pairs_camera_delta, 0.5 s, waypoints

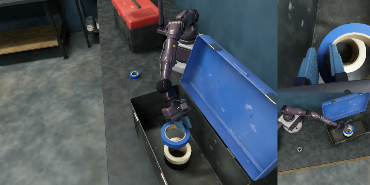R 182 137 854, 46 89 8, -82 45 -36, 21. Camera 889, -8 -71 -70

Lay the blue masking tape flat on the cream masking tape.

position x=+14 y=+56 z=+37 rotation rx=-0.1 ry=-0.9 rz=-0.8 grip=-21
